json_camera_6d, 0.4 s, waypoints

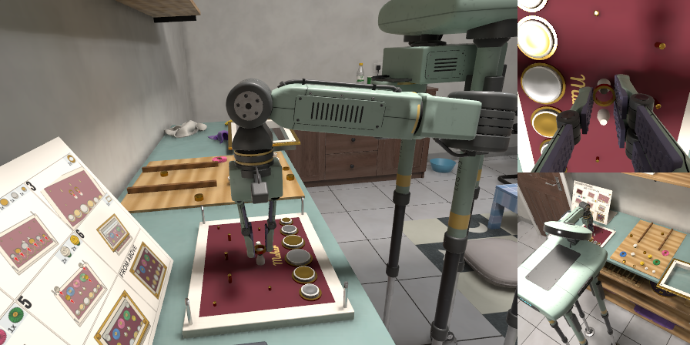R 1 123 594, 6 94 35, -99 8 -7, 20. Base. Camera 383, -5 -94 -35
{"arm": {"position": [0.001, 0.123, 0.594], "rotation": [0.093, 0.340, -0.936, -0.994, 0.084, -0.068], "gripper": 0.020}, "base": [0.000, 0.000, 0.000]}

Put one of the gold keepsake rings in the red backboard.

{"arm": {"position": [0.001, 0.133, 0.598], "rotation": [0.092, 0.341, -0.936, -0.994, 0.083, -0.068], "gripper": 0.013}, "base": [0.000, 0.000, 0.000]}
